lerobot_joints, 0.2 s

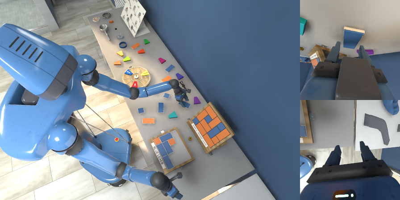R joints 17 34 105 0 -109 120, 635 -388 1008, 47 -15 -87, 57 -70 43, 59. L joints 13 37 66 20 -78 140, 738 293 852, 48 -23 -84, 44 90 1, 59. Torso joints 607. Base. Camera 514 -481 2178, -4 51 -86, 100 5 -2
{"right_j1.pos": 17.3, "right_j2.pos": 33.6, "right_j3.pos": 104.7, "right_j4.pos": 0.0, "right_j5.pos": -108.7, "right_j6.pos": 119.9, "right_grip.pos": 63, "left_j1.pos": 13.3, "left_j2.pos": 37.0, "left_j3.pos": 66.2, "left_j4.pos": 20.4, "left_j5.pos": -77.6, "left_j6.pos": 140.5, "left_grip.pos": 63, "t1.pos": 607.4, "forward.pos": 0.0, "left.pos": 0.0, "turn_left.pos": 0.0}

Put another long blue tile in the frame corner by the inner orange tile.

{"right_j1.pos": 17.3, "right_j2.pos": 33.6, "right_j3.pos": 104.7, "right_j4.pos": 0.0, "right_j5.pos": -108.7, "right_j6.pos": 119.9, "right_grip.pos": 63, "left_j1.pos": 13.3, "left_j2.pos": 36.9, "left_j3.pos": 65.1, "left_j4.pos": 20.5, "left_j5.pos": -76.4, "left_j6.pos": 140.0, "left_grip.pos": 63, "t1.pos": 607.5, "forward.pos": 0.0, "left.pos": -0.2, "turn_left.pos": 0.0}
